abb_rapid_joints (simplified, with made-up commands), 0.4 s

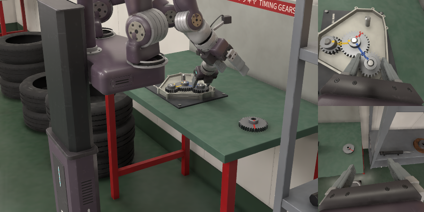R joints 63 -16 36 145 110 36 5, 277 -347 336, 67 -12 -73, 3 -98 18, 94. L joints -16 68 50 23 128 -54 128, 550 198 58, 17 62 -77, 97 -26 0, 59. Torso joints 889. Base. Camera -604 -1395 797, 46 79 -40, 86 -51 -1
T_ROB_R: MoveAbsJ [63.4,-16.2,35.8,145.2,110.1,35.6,5.5], v10, fine, tool0;
T_ROB_R: g_MoveTo 94.0;
T_ROB_L: MoveAbsJ [-15.8,67.6,50.3,22.5,127.7,-53.9,128.5], v10, fine, tool0;
T_ROB_L: g_MoveTo 58.5;
Set_torso [888.6];
Set_base [0.0,0.0,0.0];

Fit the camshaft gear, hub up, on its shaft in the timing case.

T_ROB_L: MoveAbsJ [-15.9,66.8,51.4,22.8,127.3,-53.4,129.3], v20, fine, tool0;
Set_base [-0.2,0.1,0.0];
